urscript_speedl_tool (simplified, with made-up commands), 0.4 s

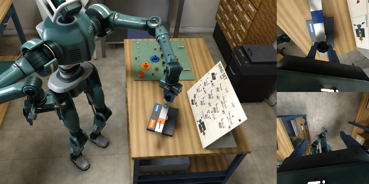R -369 882 632, 0 100 -1, -96 -1 -27, 110. L 202 999 875, 1 100 -1, 79 -1 -61, 34. Base. Camera 1182, 3 74 67, 100 -4 0

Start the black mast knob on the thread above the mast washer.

right: speedl(in_tool([0.000, 0.000, 0.000, 0.00, 0.00, 0.00]), a=5)
right: rq_move(0)
left: speedl(in_tool([-0.003, 0.003, 0.004, 0.00, 0.00, 0.00]), a=5)
left: rq_move(255)
set_base([0.000, 0.000, 0.000])
